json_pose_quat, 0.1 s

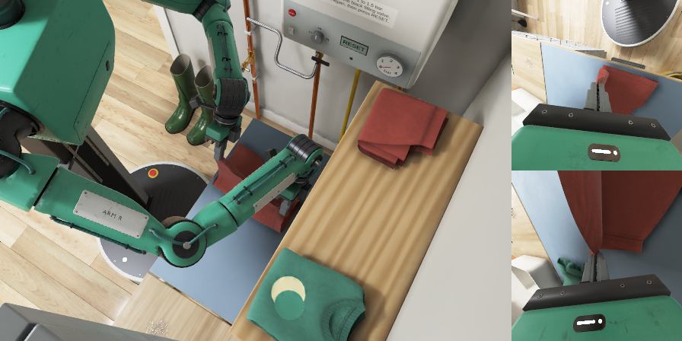R 600 -89 984, -16 -45 -88, 28 83 -48, 3. L 392 18 1036, -16 -44 -88, 29 83 -47, 2. Base. Camera 671 -475 2142, -14 38 -91, 98 21 -6
{"right": {"position": [0.600, -0.089, 0.984], "rotation": [0.042, -0.159, -0.956, 0.243], "gripper": 0.003}, "left": {"position": [0.392, 0.018, 1.036], "rotation": [0.045, -0.164, -0.957, 0.236], "gripper": 0.002}, "base": [0.000, 0.000, 0.000]}

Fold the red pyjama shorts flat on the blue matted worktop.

{"right": {"position": [0.604, -0.076, 0.978], "rotation": [0.043, -0.157, -0.950, 0.269], "gripper": 0.000}, "left": {"position": [0.401, 0.043, 1.025], "rotation": [0.049, -0.163, -0.950, 0.262], "gripper": 0.000}}
